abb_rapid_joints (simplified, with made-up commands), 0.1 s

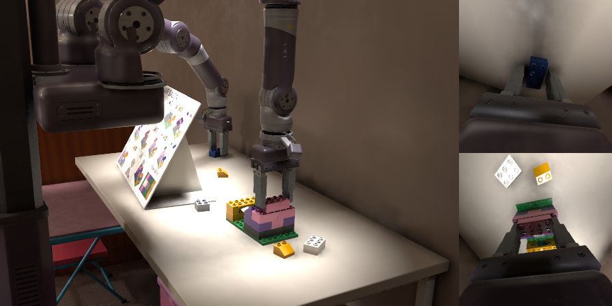R joints 8 40 38 102 -8 0 -92, 360 -232 90, 1 0 -100, -100 -3 -1, 62. L joints 24 88 9 38 0 42 -8, 556 404 22, 4 1 -100, -27 96 0, 45. Torso joints 838. Base. Camera -232 -1086 481, 47 84 -27, 88 -48 2
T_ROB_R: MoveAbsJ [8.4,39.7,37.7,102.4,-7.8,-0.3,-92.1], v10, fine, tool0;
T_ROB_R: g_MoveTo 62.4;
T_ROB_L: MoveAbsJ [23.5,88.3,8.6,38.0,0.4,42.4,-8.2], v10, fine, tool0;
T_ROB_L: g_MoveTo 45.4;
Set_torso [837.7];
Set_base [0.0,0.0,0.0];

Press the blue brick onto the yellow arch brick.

T_ROB_R: MoveAbsJ [8.5,39.5,39.4,100.7,-7.7,0.0,-92.3], v80, fine, tool0;
T_ROB_R: g_MoveTo 52.7;
T_ROB_L: MoveAbsJ [23.5,88.1,8.6,38.1,0.4,42.5,-8.1], v10, fine, tool0;
Set_base [0.2,0.0,0.0];
